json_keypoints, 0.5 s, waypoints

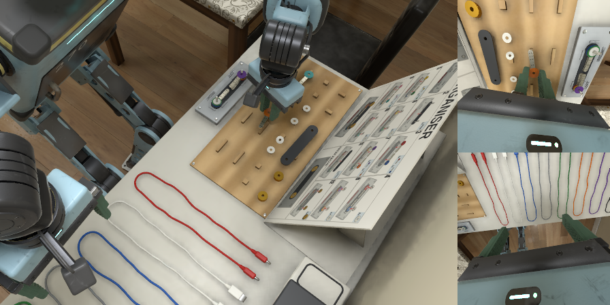R 425 -345 272, 0 1 -100, 0 -100 -1, 110. L 480 119 44, 0 -1 -100, -95 30 0, 20. Base. Camera 660 -363 813, -23 40 -89, 84 53 2
{"right": {"points": [425.2, -345.6, 391.5, 425.2, -279.6, 272.1, 425.4, -409.6, 271.0]}, "left": {"points": [480.0, 120.0, 164.0, 461.0, 125.4, 44.0, 498.9, 113.3, 44.0]}, "base": [0.0, 0.0, 0.000]}

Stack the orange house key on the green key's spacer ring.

{"left": {"points": [444.8, 114.0, 179.4, 430.5, 103.1, 59.6, 457.9, 123.3, 59.3]}}
